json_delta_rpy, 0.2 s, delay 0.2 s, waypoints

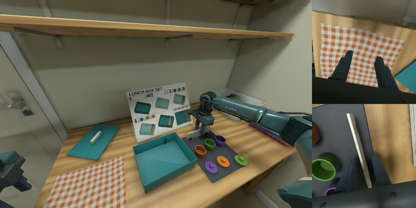R 498 -392 61, 0 1 -100, 99 10 0, 31. L 322 300 148, 1 0 -100, 100 5 1, 42. Base. Camera 117 -23 501, 84 -22 -49, -26 -97 0

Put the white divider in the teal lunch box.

{"right": {"position": {"x": 0.2, "y": 0.0, "z": 0.9}, "grip": 0.01}, "left": {"position": {"x": 0.2, "y": 0.1, "z": -0.1}, "rotation": {"roll": 0.2, "pitch": 0.1, "yaw": -0.5}}}
